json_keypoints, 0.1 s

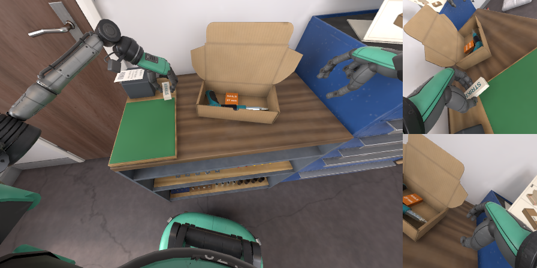R 576 -255 925, 27 21 -94, 93 20 31, 50, tips 15 15 124, 24 79 126, 7 80 125, -10 40 66, -22 39 59. L 587 259 847, 11 4 -99, -33 95 0, 23, tips 16 -29 124, 23 -68 124, 6 -66 125, -10 -42 56, -22 -42 51. Base. Head 12 42. Camera 185 17 1178, 54 15 -83, 20 -98 -5
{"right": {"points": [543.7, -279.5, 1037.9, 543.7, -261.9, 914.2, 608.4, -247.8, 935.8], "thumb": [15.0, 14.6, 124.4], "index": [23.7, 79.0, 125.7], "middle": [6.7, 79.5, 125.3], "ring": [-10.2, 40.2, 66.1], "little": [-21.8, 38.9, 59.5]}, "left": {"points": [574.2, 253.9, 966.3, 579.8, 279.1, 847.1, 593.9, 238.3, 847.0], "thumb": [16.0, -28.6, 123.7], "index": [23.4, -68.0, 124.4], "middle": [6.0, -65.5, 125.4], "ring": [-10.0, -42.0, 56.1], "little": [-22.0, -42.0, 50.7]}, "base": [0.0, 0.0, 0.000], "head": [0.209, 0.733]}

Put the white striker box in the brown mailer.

{"right": {"points": [543.8, -279.5, 1037.8, 543.8, -262.0, 914.1, 608.6, -247.9, 935.7], "thumb": [15.1, 14.8, 124.5], "index": [23.7, 79.6, 125.7], "middle": [6.8, 79.9, 125.2], "ring": [-10.2, 40.3, 65.8], "little": [-21.5, 38.9, 59.5]}, "left": {"points": [567.5, 239.4, 989.9, 574.2, 258.0, 870.7, 585.2, 232.0, 870.6], "thumb": [14.0, -41.6, 120.7], "index": [23.1, -64.9, 123.6], "middle": [6.0, -54.5, 121.4], "ring": [-10.0, -43.0, 56.1], "little": [-21.7, -42.0, 50.5]}, "base": [0.0, 0.2, 0.000]}
